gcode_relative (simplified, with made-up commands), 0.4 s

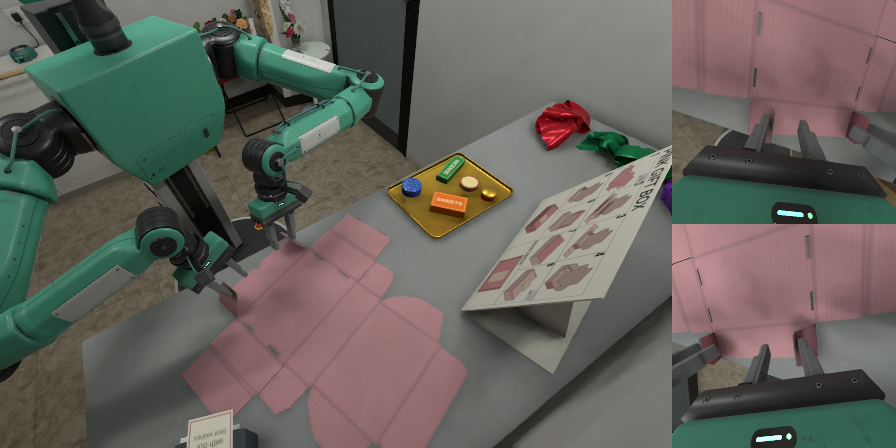R 486 -160 82, 18 22 -96, 3 -97 -22, 41. L 491 -11 81, 18 -21 -96, -5 -98 21, 42. Base. Camera 933 -253 695, -46 44 -77, 77 63 -9

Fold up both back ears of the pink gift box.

T1 G91 G1 X66.8 Y-51.7 Z10.2 A-6.5 B-1.9 C-1.2 S57.5
T2 G91 G1 X67.8 Y50.9 Z11.3 A6.4 B-2.3 C1.4 S57.3
